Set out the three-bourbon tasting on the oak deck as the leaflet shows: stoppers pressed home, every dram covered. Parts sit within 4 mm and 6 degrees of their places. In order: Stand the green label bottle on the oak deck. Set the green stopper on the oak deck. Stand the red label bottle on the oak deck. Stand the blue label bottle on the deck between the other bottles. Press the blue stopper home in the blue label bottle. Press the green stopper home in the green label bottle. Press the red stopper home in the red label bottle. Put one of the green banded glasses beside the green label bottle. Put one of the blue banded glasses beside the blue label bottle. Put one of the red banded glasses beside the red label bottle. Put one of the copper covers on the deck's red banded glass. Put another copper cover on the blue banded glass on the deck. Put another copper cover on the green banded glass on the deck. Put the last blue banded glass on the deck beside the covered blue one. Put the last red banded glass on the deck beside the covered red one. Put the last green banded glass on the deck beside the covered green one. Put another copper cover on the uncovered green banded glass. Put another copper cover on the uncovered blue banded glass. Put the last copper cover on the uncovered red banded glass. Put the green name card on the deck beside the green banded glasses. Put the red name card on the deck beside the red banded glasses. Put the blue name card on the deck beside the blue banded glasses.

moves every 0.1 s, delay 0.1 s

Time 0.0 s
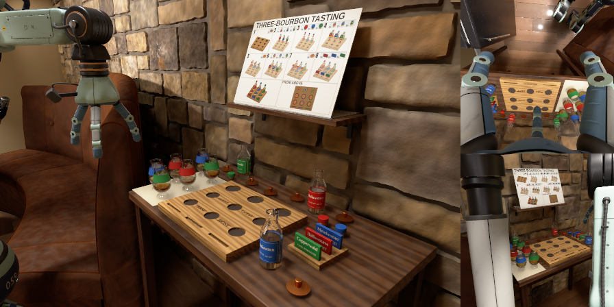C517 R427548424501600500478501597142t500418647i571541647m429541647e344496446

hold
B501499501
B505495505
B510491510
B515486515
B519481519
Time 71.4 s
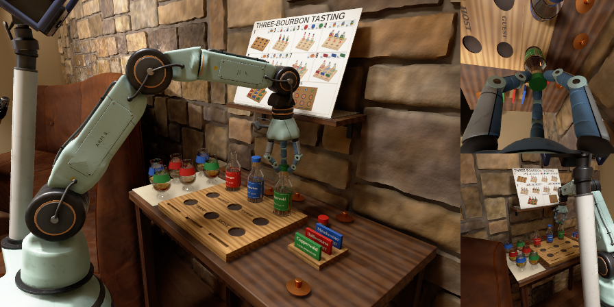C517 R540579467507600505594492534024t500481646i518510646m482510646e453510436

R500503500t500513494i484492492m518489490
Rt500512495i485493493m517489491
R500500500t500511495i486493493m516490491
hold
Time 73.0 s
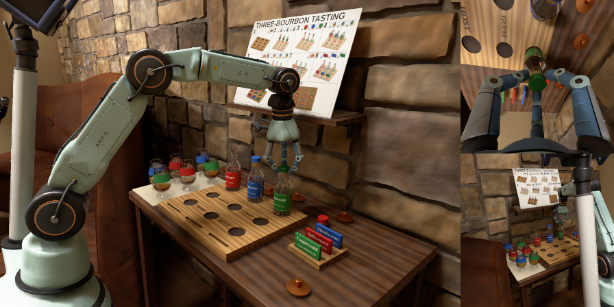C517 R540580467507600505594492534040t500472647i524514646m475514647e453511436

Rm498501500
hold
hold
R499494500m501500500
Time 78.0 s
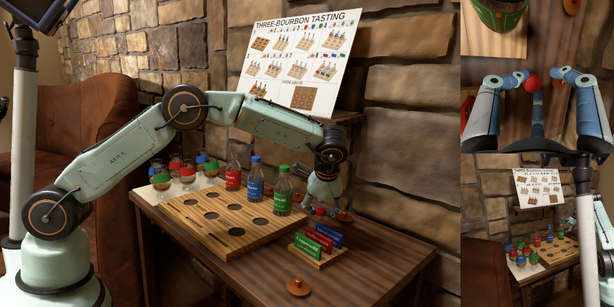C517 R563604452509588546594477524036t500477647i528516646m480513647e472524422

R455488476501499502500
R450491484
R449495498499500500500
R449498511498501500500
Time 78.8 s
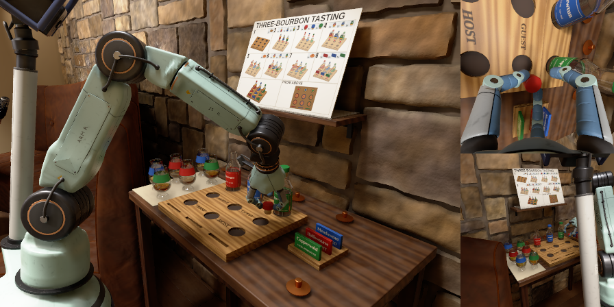C517 R523600454511588545595477523036t500477647i528516646m480513647e440501426

R480513523
R490512513
R497507504
hold
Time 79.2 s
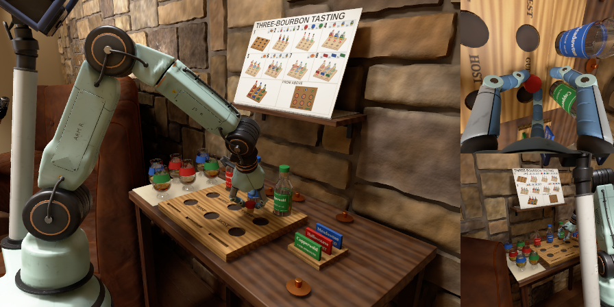C517 R515605463511589544595477522036t500477647i528516646m480513647e438500428

hold
R500500500
hold
R501501501501500499500
R502502501
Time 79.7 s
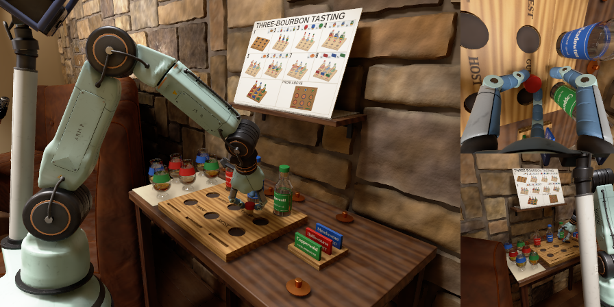C517 R515606463511589544595477522036t500477647i528516646m480513647e438500428

R501504500501500499500
R500505500
R500505500
R500505500
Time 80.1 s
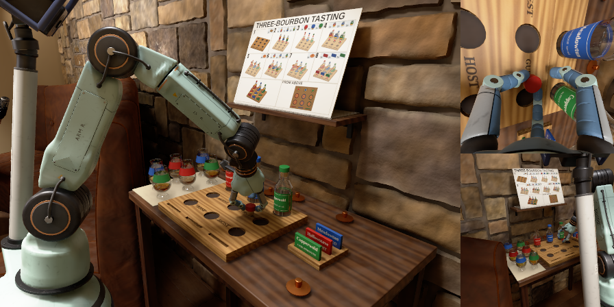C517 R516608464512588546594475522036t500477647i528516646m480513647e439501428

hold
hold
R500501500t500501501m499498500
Rm499497499
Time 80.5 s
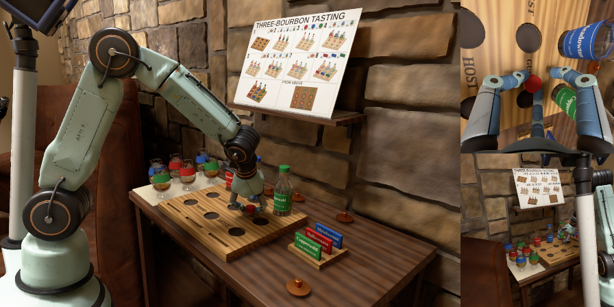C517 R516608464512588546594475522036t500477647i528516646m480513647e439501428

Rt500501500
Rt500501499m501498500
Rt500499499i501501500m501500500
Rt500497499i503502500m498501500
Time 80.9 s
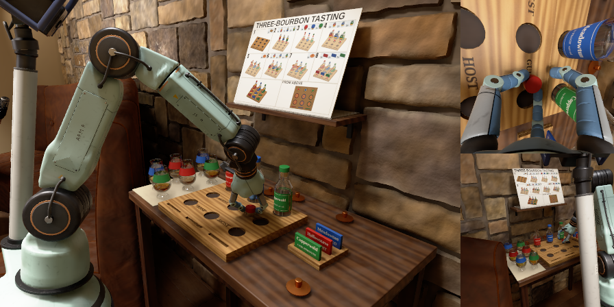C517 R516608464512588546594475522038t500476647i528516646m479514647e439501428

Rt500495500i505503500m496502500
Rt500496500i501501500
Rt500495500i498498500m495502500
Ri496498500
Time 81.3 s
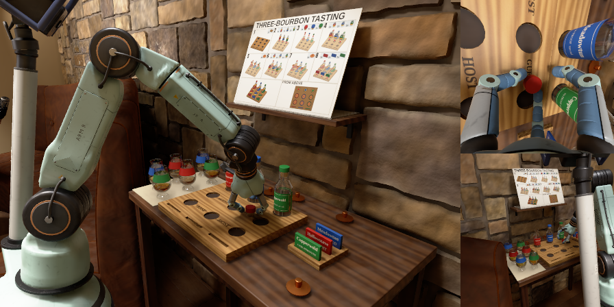C517 R516609463512588546594475522046t500471647i530517646m475516647e439501428

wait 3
Rm499499500
hold
R500501499498500501500
R500501499495500501500
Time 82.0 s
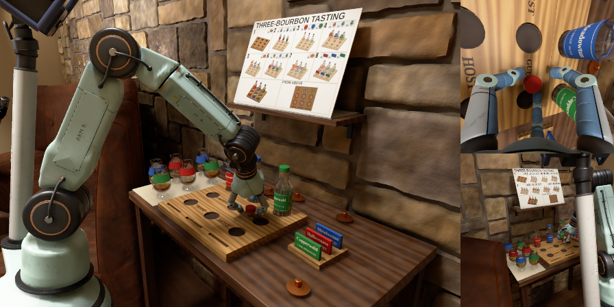C517 R516609463512588545594476522047t500468646i527516646m472516647e440501428

R500501500492501502500
R499501500489501503500
R500501499487501504500
R500501499486501504500
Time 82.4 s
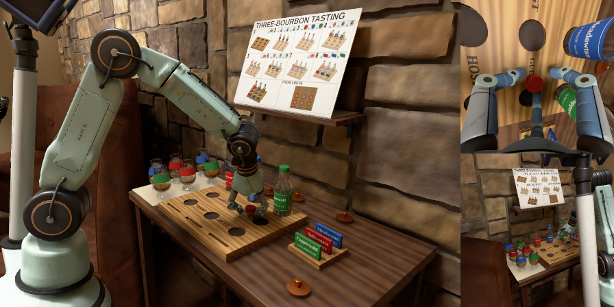C517 R515609463509594533595482524047t500468646i527516646m472515647e440501430

R500501499487501504500
R500500500488501503500
R500500500492501502500
R500500500495501501500
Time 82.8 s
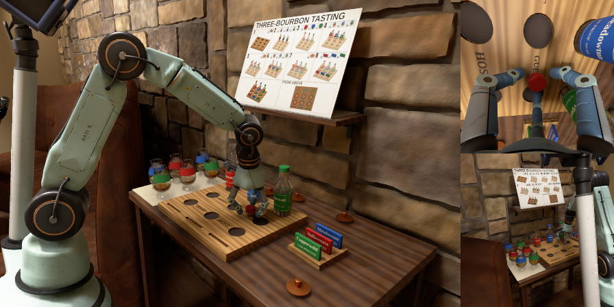C517 R515610462505599515597492525047t500468646i527516646m472515647e442503432

hold
hold
Rt500501500m502499500
Rt500505500i496498500m505498500
hold
